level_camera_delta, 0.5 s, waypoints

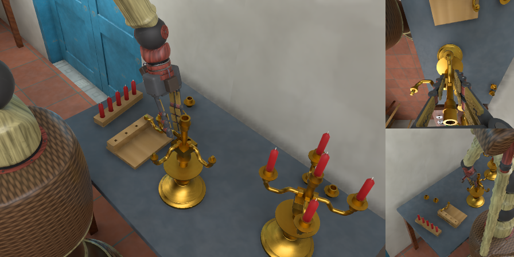R -22 712 735, 22 94 -25, 72 1 70, 25. Base. Camera 1700, 3 70 72, 100 -4 0

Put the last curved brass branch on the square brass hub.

R477442547504444507503 B500500500
